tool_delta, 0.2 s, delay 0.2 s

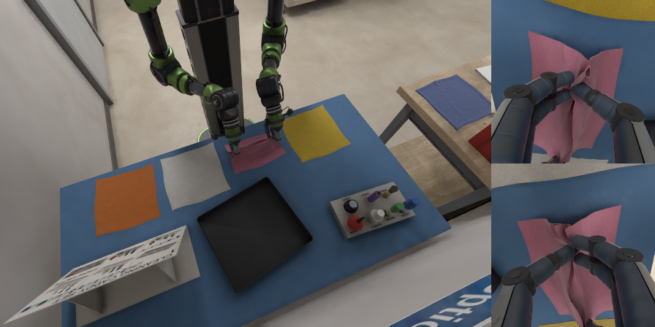R -68 853 526, 0 100 0, -30 0 96, 0, tips 0 -7 143, 12 7 145, -12 7 145. L 93 853 587, 0 100 0, 42 0 -91, 0, tips 0 8 144, 12 -7 145, -12 -8 146. Base. Camera 1738, -2 88 47, 100 3 0

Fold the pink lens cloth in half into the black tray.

R500500488500500500500t500502499i500498500m500497499 L500500489t500495498i500503499m500504498 B500500500
